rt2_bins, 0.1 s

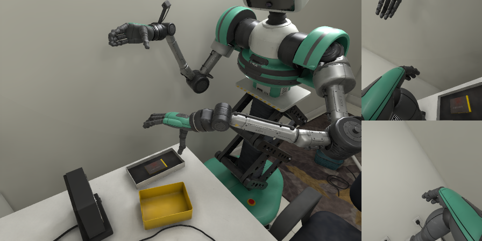R 583 -161 426, 59 79 -16, 80 -53 28, 96, tips 15 -12 123, 21 106 124, 4 106 125, -13 107 122, -28 104 102. L 588 65 170, 42 -24 -88, -32 86 -39, 96, tips 15 21 118, 21 -114 119, 4 -115 121, -13 -116 117, -28 -113 96. Camera 862 578 667, -44 -67 -59, -84 54 1

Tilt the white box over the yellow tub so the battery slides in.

0 128 128 128 128 128 128 0 128 128 128 128 128 128 128 128 128 128 128 128 128 128 128 129 124 121 139 126 119 0 128 128 128 128 128 128 128 128 128 128 128 128 128 128 128
